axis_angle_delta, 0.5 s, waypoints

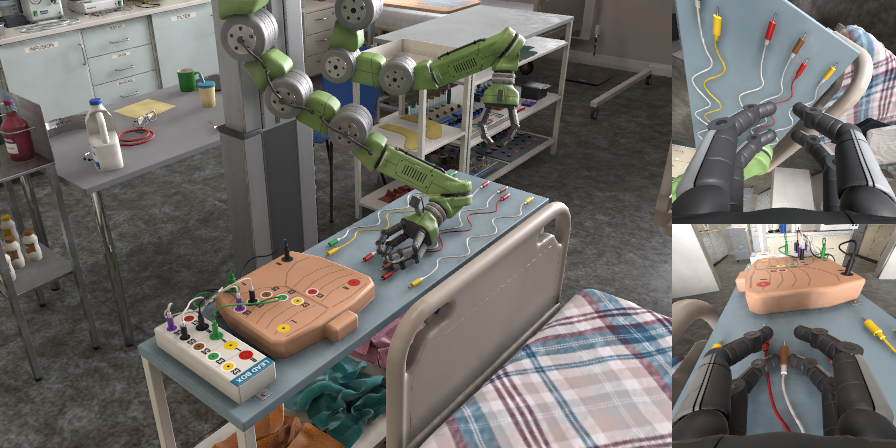R 498 -182 26, -8 -94 -34, -100 9 -1, 22, tips 18 -19 147, 18 19 147, -18 11 145, -18 -11 145. L 485 292 168, 15 -31 -94, 90 43 0, 17, tips 18 17 147, 18 -16 147, -18 -17 146, -18 17 147. Base. Camera 1345 -1235 855, -61 63 -48, 73 68 -3

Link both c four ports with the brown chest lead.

right position: -0.4 -0.4 6.8; rotation: 0.95 -0.25 -0.18 26.4; gripper: 2.3; thumb: 0.0 0.0 0.0; index: 0.0 0.0 0.0; middle: -0.1 -1.6 -0.7; ring: -0.1 1.7 -0.7
left position: 0.1 -2.2 -3.8; rotation: 0.95 0.18 -0.25 34.1; gripper: 3.8; thumb: 0.0 1.0 0.0; index: 0.0 -1.0 0.0; middle: 0.0 -1.0 0.0; ring: 0.0 1.0 0.0
base: 0.0 0.0 0.0
